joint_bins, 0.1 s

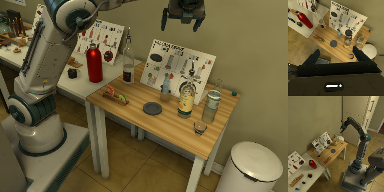R joints 100 28 63 73 7 77 115, 430 -394 528, 55 20 -81, 35 -94 0, 110. Torso joints 598. Base. Camera -382 -498 774, 79 22 -57, 30 -95 4

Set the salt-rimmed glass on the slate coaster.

128 128 128 128 128 128 128 255 128 134 128 123
